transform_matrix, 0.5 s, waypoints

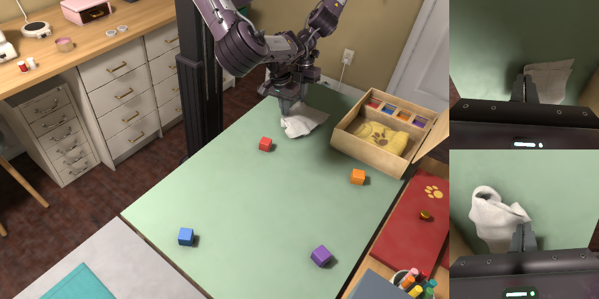R 304 -18 37, 19 12 -97, -98 7 -19, 2. L 311 86 37, 18 -15 -97, 98 -7 19, 3. Base. Camera 688 -844 759, -44 54 -72, 79 62 -1
right matrix: -0.047 -0.980 0.195 0.304 -0.990 0.072 0.120 -0.018 -0.132 -0.187 -0.973 0.037; gripper: 0.002
left matrix: 0.093 0.979 0.179 0.311 0.986 -0.066 -0.155 0.086 -0.140 0.191 -0.972 0.037; gripper: 0.003
base: 0.000 0.000 0.000

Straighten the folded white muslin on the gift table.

right matrix: -0.044 -0.975 0.217 0.294 -0.991 0.071 0.117 -0.017 -0.130 -0.210 -0.969 0.027; gripper: 0.001
left matrix: 0.095 0.977 0.193 0.302 0.986 -0.066 -0.154 0.087 -0.138 0.205 -0.969 0.027
